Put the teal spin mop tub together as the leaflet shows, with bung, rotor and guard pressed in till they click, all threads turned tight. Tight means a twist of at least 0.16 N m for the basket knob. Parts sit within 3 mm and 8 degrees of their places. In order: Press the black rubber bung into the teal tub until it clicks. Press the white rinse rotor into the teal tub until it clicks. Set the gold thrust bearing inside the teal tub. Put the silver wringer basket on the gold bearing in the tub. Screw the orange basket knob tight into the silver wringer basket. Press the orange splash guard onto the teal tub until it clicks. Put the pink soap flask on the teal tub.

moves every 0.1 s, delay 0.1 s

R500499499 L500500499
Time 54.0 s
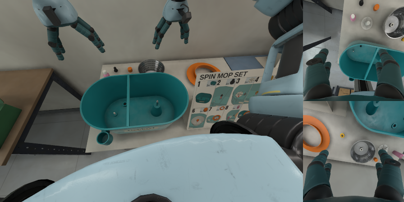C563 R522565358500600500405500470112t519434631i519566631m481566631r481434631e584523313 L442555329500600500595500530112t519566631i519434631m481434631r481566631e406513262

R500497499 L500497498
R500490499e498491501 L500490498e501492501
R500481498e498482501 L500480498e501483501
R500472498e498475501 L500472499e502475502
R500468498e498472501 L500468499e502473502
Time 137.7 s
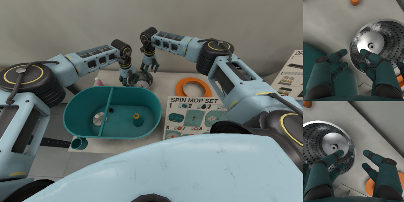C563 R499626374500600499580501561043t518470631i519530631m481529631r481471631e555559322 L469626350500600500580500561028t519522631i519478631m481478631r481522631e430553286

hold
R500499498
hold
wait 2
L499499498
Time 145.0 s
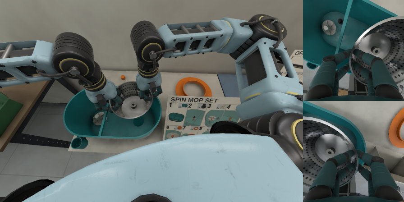C562 R500592305500600502595499532000t519495631i519509632m481509631r481494630e574544322 L464592293501600501595499532000t519507630i519493631m481492630r481506630e394531262

R500513493 L501513495
hold
R500501498
hold
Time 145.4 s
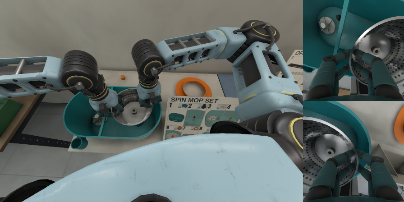C562 R500598301500600501596500530000t519495631i519509632m481509631r481494630e574546322 L464597290501600500596499529000t518507630i519493631m481492630r481506630e393533262

hold
hold
R500503500500500499500 L501504501
R500507500 L501509501500500499500
R500509500 L501511501
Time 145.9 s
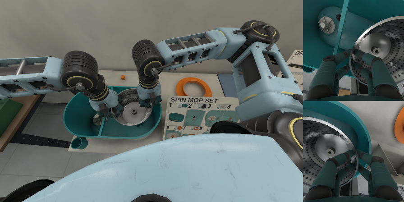C562 R500598301500600501595500530000t519495631i519509632m481509631r481494630e574546322 L464598290501600500596499529000t518507630i519493631m481492630r481506630e393534262

R500510500500500499500 L501511500
R500511499 L501512499
R500514499 L501514499i500519489m500519490r500487493
R500515499t500512494i500477487r500515492e499503501 L501516499
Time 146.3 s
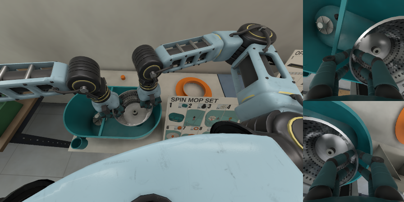C562 R501602302501600500595499530000t519495631i519509632m481509631r481494630e573548322 L464602291502600500596499529000t518507630i519493631m481492630r481506630e393536262

R500516499 L501516499
R500516498 L501516499
R500516498 L501516499
R500512499 L501512499
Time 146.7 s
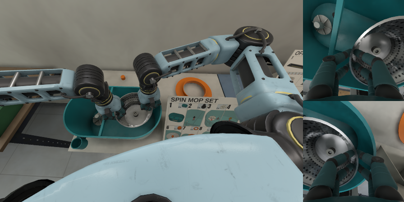C562 R501608302502600500595498530000t518495631i519509632m481508631r481494630e573550322 L464608291502600500596499529000t518507630i519493630m481492630r481506630e394538263

R500508499 L501508499
R500504499 L501504499
hold
hold
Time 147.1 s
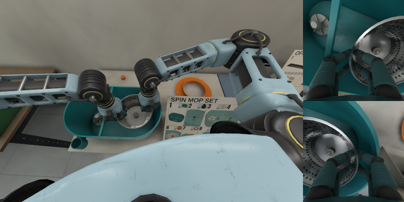C562 R501611302501600500595498530000t518495631i519509632m481508631r481494630e573551322 L464612291502600500596498529000t518507630i519493630m481492630r481506630e394540264

hold
Rt500509496i500482491m500484492r500512494 Lt500492497i500514493m500514493r500490496
Rt500503499i500494498m500494498r500504499 Lt500497499i500505498m500505498r500497499
Rt500499500i500501500m500501500r500499500 Lt500501500i500499500m500499500r500501500
Rt500497500i500503500m500503500r500497500 Lt500503500i500497500m500497500r500503500
Rt500495500i500505500m500505500r500495500 Lt500505500i500495500m500495500r500505500
Rt500484499i500512498m500513499r500484500 L500500499t500512500i500489500m500489500r500513500
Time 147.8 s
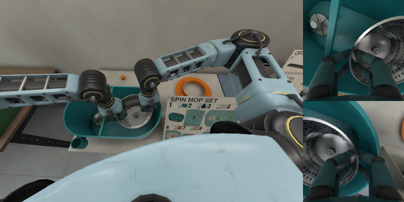C562 R500611302501600501595498530002t518493631i519512632m481511632r481492630e573551322 L464612291502600500596498529003t518509630i519490631m481490631r481508630e394540264

Rt500485499i500510498r500486500 L500499499
Rt500490500i500506499m500506500r500491501 Lm500493500r500508500
Rt500498500m500501500 Lt500502501i500497500r500503501
Ri500499500
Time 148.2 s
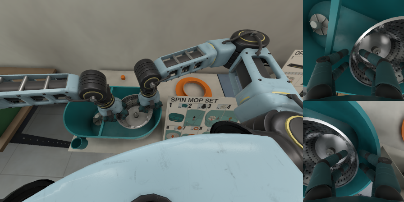C562 R500611302502600501595498530026t518479631i519521631m481521631r481479631e573551322 L464612291502600500596499529024t518520630i519480631m481480631r481520630e394540264

hold
L501500500
hold
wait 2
R500492499 L500491499500497500500e501493499
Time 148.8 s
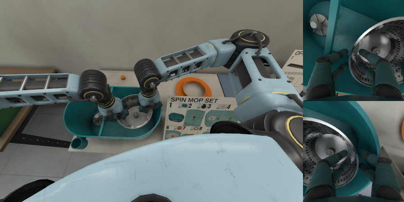C562 R500611302502600501595498530024t518480631i519520631m481521631r481479632e573551322 L464612291501600500596499529023t518520631i519480631m481480631r481520631e394540264

R500484499 L499482499500494500500
R501471499 L495471504501489500500
R501462500 L488467510500486500500
R504461508 L475470521500482500500
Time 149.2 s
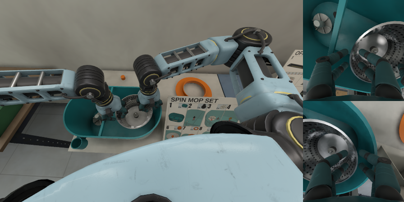C562 R500607302501600501595498530024t518480631i519520631m481521631r481479632e573549322 L464606291502600500594498535023t518520631i519480631m481480631r481520631e393537263

R508466517 L463477531500480501500
R515474531 L454486538500478501500
R520480543 L451493541500477501500
R524486551 L452497539500478501500
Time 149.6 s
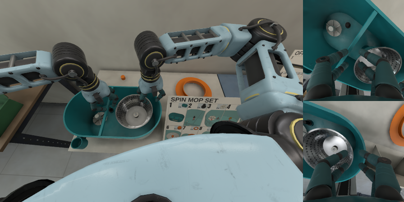C562 R503594307501600501595499530024t518480631i519520631m481521631r481479632e577544321 L453598301502600501583498556023t518520631i519480631m481480631r481520631e390535257

R526491554 L457499536500481501500e497501496
R527495554 L467500527500486501500
R527497553 L478500518501490501500
R525498549 L488500509
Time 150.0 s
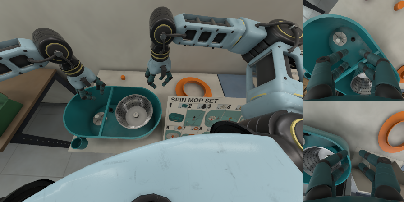C562 R511591326501600500595499530024t518480631i519520631m481521631r481479632e586544318 L437597313502600500568499573023t518520631i519480631m481480631r481520631e388536254

R521499542
R515500531
R510500521
R506500511
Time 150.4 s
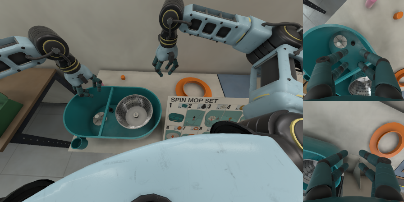C562 R518590341501600500595499530024t518480631i519520631m481521631r481479632e589545316 L434597316501600501564499577023t518520631i519480631m481480631r481520631e388536254

hold
hold
hold
B500500499
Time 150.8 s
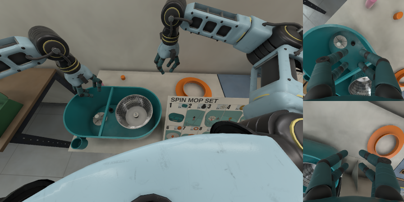C562 R520590344502600500595498530024t518480631i519520631m481521631r481479632e590545316 L434597316501600501564499576023t518520631i519480631m481480631r481520631e388536254

B501503492
B503508480
B505514466
B507519453
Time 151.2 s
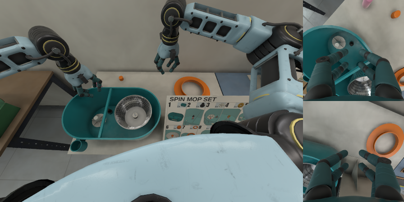C562 R519590344501600501595498530024t518480631i519520631m481521631r481479632e588545317 L434597316500600501564499576023t518520631i519480631m481480631r481520631e387536253

B509523442
B510526434
B511527430
B511528429
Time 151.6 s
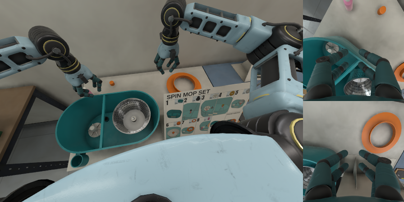C562 R520590344502600500595498530024t518480631i519520631m481521631r481479632e589545318 L434597316501600501564499576023t518520631i519480631m481480631r481520631e389536251

B511527430
B510525435
B509522443
B507518454
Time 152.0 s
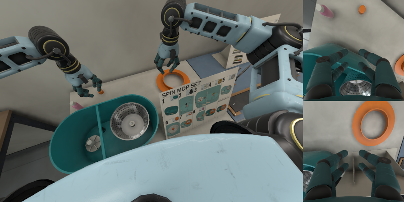C562 R520590344502600501595498530024t518480631i519520631m481521631r481479632e589545318 L434597316501600501564499576023t518520631i519480631m481480631r481520631e389536252

B505513466
B503508480
hold
hold
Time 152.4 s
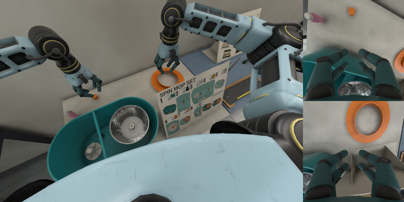C563 R520590344502600501595498530024t518480631i519520631m481521631r481479632e590545316 L434597316501600501565499576023t518520631i519480631m481480631r481520631e388536254

hold
hold
hold
L496505502500497500500t500503500i500497500m500497500r500503500
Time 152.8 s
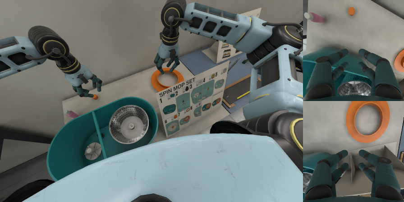C562 R520590344502600501595498530024t518480631i519520631m481521631r481479632e589545316 L434597316501600501564499576023t518520631i519480631m481480631r481520631e388536254

L493512506500493500500t500512500i500488500m500488500r500512500
L487523512500487500500i500488500
L481533517500482500500
L476540520500478500500
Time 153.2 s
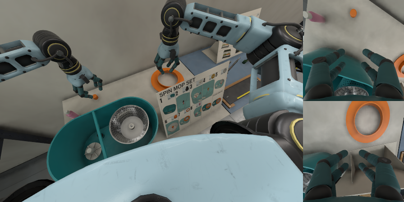C562 R520590344502600501595498530024t518480631i519520631m481521631r481479632e589545316 L431603319501600500557499582043t518530631i519471631m481470631r481529632e388538255

L474544522500477500500
L474545522501476501500
L474545522501476501500
L474544523501476501500
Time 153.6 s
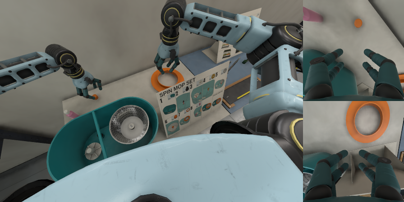C563 R520590344502600501595498530024t518480631i519520631m481521631r481479632e590545316 L423618326501600500532500595048t518532631i519468631m481468631r481532631e389544259

L474544523501476501500
L476541521501477501500
L478537518501479501500
L483528514501484501500
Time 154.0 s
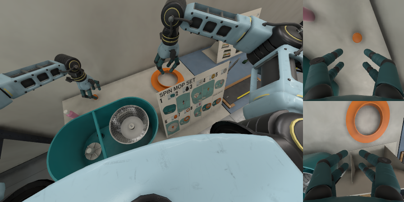C563 R520590344502600501595498530024t518480631i519520631m481521631r481479632e590545316 L414633334500600499504501600048t518532631i519468631m481468631r481532631e393552264

L489519509501489500500
L494510504
hold
hold
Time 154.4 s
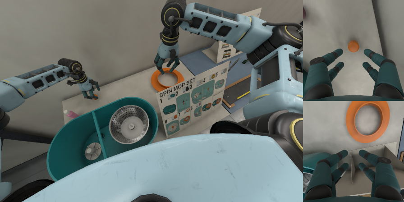C563 R520590344502600501595498530024t518480631i519520631m481521631r481479632e590545316 L410639338501600499492501600048t518532631i519468631m481468631r481532631e397556267

hold
L500506499500500501500
L500512499
L501519499
L500522499
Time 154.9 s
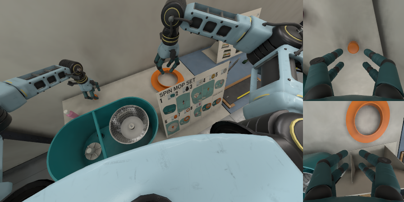C562 R520590344502600501595498530024t518480631i519520631m481521631r481479632e590545316 L410641338500600500492500600048t518532631i519468631m481468631r481532631e397558268

L500519499
L500513499
L501507498
hold
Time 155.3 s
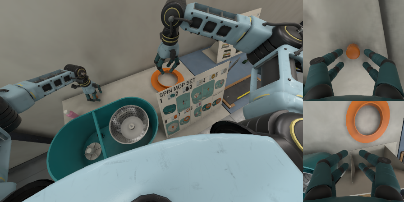C563 R520590344502600501595498530024t518480631i519520631m481521631r481479632e590545316 L410648338500600499492501600048t518532631i519468631m481468631r481532631e399561269

hold
L500499499
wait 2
Lt500488500i500512500m500512500r500488500
hold
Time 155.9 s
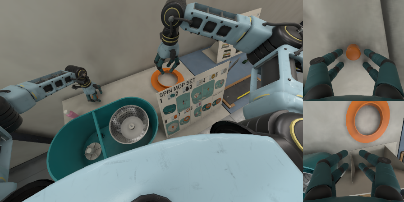C563 R520590344502600500595498530024t518480631i519520631m481521631r481479632e590545316 L410649338500600500492500600047t518531631i519468631m481468631r481532631e399561269

Lt500488500i500512500m500512500r500488500
Li500505500m500505500
Lt500498499i500502499m500501500r500498499
Lt500486494i500521492m500518493r500481492
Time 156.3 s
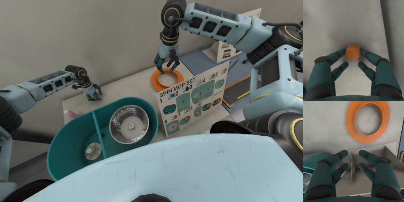C563 R520590344502600501595498530024t518480631i519520631m481521631r481479632e590545316 L410649338500600500492500600029t518521632i519476632m481480631r481519631e399561269

Lt500476488i500537481m500533483r500467482
Lt500474487i500539478m500534480r500467480
Lt500476490i500538480m500521488r500480488
Lt500480492i500535483m500516491r500485491
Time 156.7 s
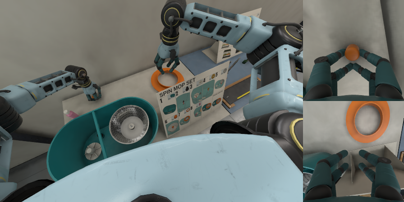C563 R520590344502600500595498530024t518480631i519520631m481521631r481479632e590545316 L410649338500600500492500600025t518518630i519477631m481494626r481504625e399561269

Lt500481493i500533485m500514493r500487493
Lt500482493i500531486m500512494r500488494
Lt500483494i500529488m500511495r500490495
Lt500484495i500528489m500509496r500491496
L500498499t500485495i500526489m500508496r500493496
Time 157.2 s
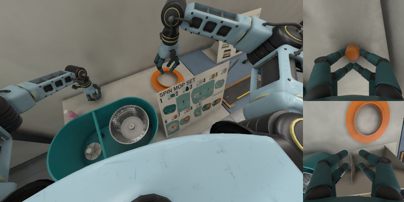C563 R520590344502600501595498530024t518480631i519520631m481521631r481479632e590545316 L410649338500600500492500600026t518519630i519477631m481494626r481505626e399561269

L500492499501498500500t500486496i500525491m500507497r500493497
L501482498501496500500t500487496i500523492m500505498r500495498e496488500
L502467497500493500500t500488497i500521493m500503499r500497499
L504453496500490500500t501489496i500519493m500502499r500498499
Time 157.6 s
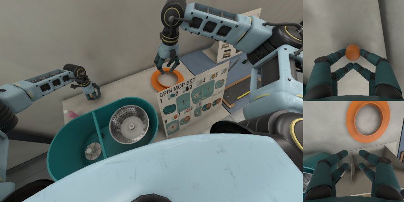C563 R520590344502600500595498530024t518480631i519520631m481521631r481479632e590545316 L410645338500600501489499599026t518519631i519477631m481493627r481505626e398560268

L507443494500488500500t501490497i500517495m500499500r500501500
L510438491500487500500t500492498i500514496m500498501r500502501
L515438487499487500500t500493498i500513496m500497501r500503501
L520440484499487500500
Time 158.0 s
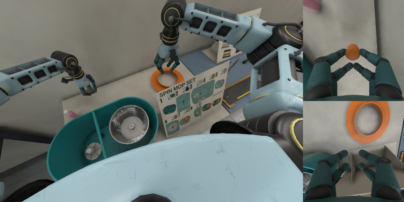C563 R520590344502600500595498530024t518480631i519520631m481521631r481479632e590545316 L412626336499600501475499597027t519520631i519477631m481491628r481507627e394550265

L526443479499487500500r500502501
L532448475499487499500
L538456470499486499500t500491498i500515496m500501500r500499500
L543464467499486499500t500491497i500516495m500502499r500498499e500480495
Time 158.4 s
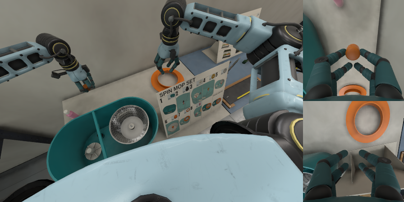C563 R520590344502600500595498530024t518480631i519520631m481521631r481479632e590545316 L422607329499600501460498592027t519520631i519477631m481490628r481509628e390541260

L547474463498486500500i500515495
L550481461498487500500i500514496m500500499r500499500
L552489460498487499500t500492498i500513496m500498501r500501501
L553494459499487499500i500514496m500499501
